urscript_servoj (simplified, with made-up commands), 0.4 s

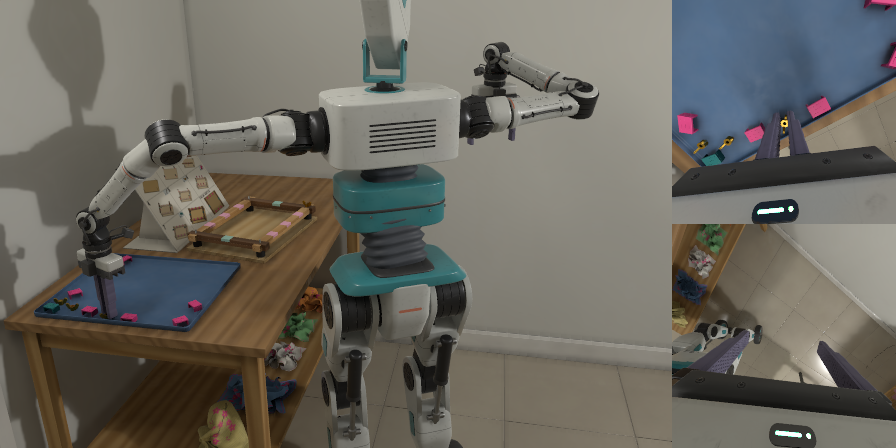R joints 51 93 -28 119 -76 109 -151, 310 -429 1077, 0 0 -100, 0 -100 0, 128. L joints 63 106 -119 66 128 -46 -108, 94 741 780, 0 0 -100, -78 -63 0, 13. Torso joints 392. Base. Camera -1529 538 1623, 90 -23 -38, -25 -97 -3
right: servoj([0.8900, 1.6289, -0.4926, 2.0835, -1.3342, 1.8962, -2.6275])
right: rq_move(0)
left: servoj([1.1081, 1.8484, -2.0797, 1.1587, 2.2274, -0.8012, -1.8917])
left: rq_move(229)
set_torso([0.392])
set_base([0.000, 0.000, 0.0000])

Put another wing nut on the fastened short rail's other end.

right: servoj([0.8898, 1.6281, -0.4927, 2.0827, -1.3349, 1.8965, -2.6279])
left: servoj([1.0393, 1.9324, -1.9025, 1.2647, 2.1074, -0.8719, -1.7883])
left: rq_move(255)
set_base([0.000, 0.000, 0.0002])
